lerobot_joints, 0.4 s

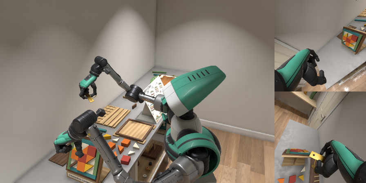R joints 90 40 -34 83 76 -105 -1, 530 -234 488, -1 -1 -100, 82 57 -1, 11, tips 18 28 107, 18 63 108, 6 44 68, -10 41 60, -21 40 54. L joints 89 39 -31 82 74 -107 -2, 530 242 492, 0 0 -100, -82 57 0, 20, tips 17 -22 106, 17 -72 108, 6 -44 74, -10 -40 66, -21 -39 60. Torso joints 302. Base. Camera 320 943 1089, -5 -90 -43, -100 6 0
{"right_j1.pos": 90.0, "right_j2.pos": 40.2, "right_j3.pos": -34.0, "right_j4.pos": 82.6, "right_j5.pos": 75.9, "right_j6.pos": -105.5, "right_j7.pos": -0.7, "right_grip.pos": 11, "right_thumb_x.pos": 17.5, "right_thumb_y.pos": 27.8, "right_thumb_z.pos": 106.6, "right_index_x.pos": 17.7, "right_index_y.pos": 62.6, "right_index_z.pos": 108.0, "right_middle_x.pos": 6.1, "right_middle_y.pos": 44.3, "right_middle_z.pos": 67.6, "right_ring_x.pos": -9.6, "right_ring_y.pos": 41.2, "right_ring_z.pos": 59.9, "right_little_x.pos": -21.0, "right_little_y.pos": 39.9, "right_little_z.pos": 54.4, "left_j1.pos": 89.1, "left_j2.pos": 39.0, "left_j3.pos": -30.8, "left_j4.pos": 82.1, "left_j5.pos": 73.9, "left_j6.pos": -107.2, "left_j7.pos": -1.7, "left_grip.pos": 21, "left_thumb_x.pos": 16.7, "left_thumb_y.pos": -22.4, "left_thumb_z.pos": 106.4, "left_index_x.pos": 16.8, "left_index_y.pos": -71.6, "left_index_z.pos": 107.6, "left_middle_x.pos": 6.3, "left_middle_y.pos": -43.6, "left_middle_z.pos": 74.3, "left_ring_x.pos": -10.0, "left_ring_y.pos": -40.2, "left_ring_z.pos": 66.4, "left_little_x.pos": -21.5, "left_little_y.pos": -39.2, "left_little_z.pos": 59.9, "t1.pos": 301.7, "forward.pos": 0.0, "left.pos": 0.0, "turn_left.pos": 0.0}

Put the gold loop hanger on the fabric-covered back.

{"right_j1.pos": 90.0, "right_j2.pos": 40.4, "right_j3.pos": -33.9, "right_j4.pos": 82.8, "right_j5.pos": 76.1, "right_j6.pos": -105.5, "right_j7.pos": -0.6, "right_grip.pos": 8, "right_thumb_x.pos": 17.1, "right_thumb_y.pos": 29.3, "right_thumb_z.pos": 105.6, "right_index_x.pos": 18.3, "right_index_y.pos": 59.2, "right_index_z.pos": 106.5, "right_middle_x.pos": 6.1, "right_middle_y.pos": 44.4, "right_middle_z.pos": 67.2, "right_ring_x.pos": -9.7, "right_ring_y.pos": 41.7, "right_ring_z.pos": 59.2, "right_little_x.pos": -20.7, "right_little_y.pos": 40.1, "right_little_z.pos": 54.0, "left_j1.pos": 89.2, "left_j2.pos": 38.9, "left_j3.pos": -30.8, "left_j4.pos": 82.4, "left_j5.pos": 73.9, "left_j6.pos": -107.3, "left_j7.pos": -1.5, "left_grip.pos": 21, "left_thumb_x.pos": 16.7, "left_thumb_y.pos": -22.3, "left_thumb_z.pos": 106.4, "left_index_x.pos": 16.9, "left_index_y.pos": -71.7, "left_index_z.pos": 107.1, "left_middle_x.pos": 6.2, "left_middle_y.pos": -43.6, "left_middle_z.pos": 74.4, "left_ring_x.pos": -10.5, "left_ring_y.pos": -40.3, "left_ring_z.pos": 66.0, "left_little_x.pos": -21.1, "left_little_y.pos": -38.5, "left_little_z.pos": 59.3, "t1.pos": 301.7, "forward.pos": -27.5, "left.pos": -63.7, "turn_left.pos": -1.5}
